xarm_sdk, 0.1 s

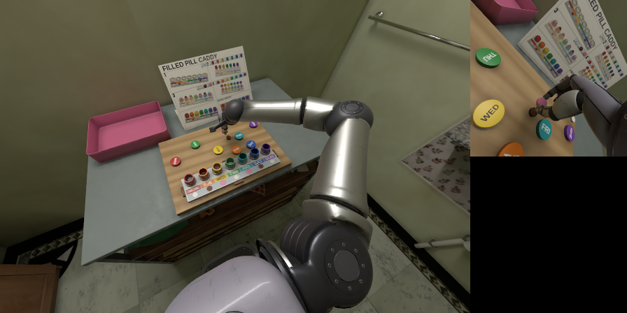R 577 -205 94, 2 0 -100, 100 -5 2, 9, tips 13 24 105, 13 54 106, 6 37 59, -8 34 53. Base. Head -26 55. Camera 116 -34 591, 51 -25 -82, -44 -90 0
arm.set_servo_cartesian([576.8, -204.7, 94.3, 178.6, -0.2, 86.9])
arm.set_gripper_position(90)
arm.move_thumb(12.6, 24.4, 105.1)
arm.move_index(12.6, 53.9, 105.6)
arm.move_middle(5.8, 37.1, 59.5)
arm.move_ring(-8.2, 33.7, 53.3)
base.move(0.0, 0.0, 0.0)
head.move(-26.1, 55.0)

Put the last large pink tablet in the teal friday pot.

arm.set_servo_cartesian([506.1, -212.2, 111.5, 179.3, 0.0, 84.9])
arm.set_gripper_position(0)
arm.move_thumb(12.7, 29.0, 104.2)
arm.move_index(12.9, 49.6, 104.6)
arm.move_middle(5.7, 37.0, 60.2)
arm.move_ring(-8.3, 33.7, 53.2)
base.move(-0.1, -0.1, 0.0)
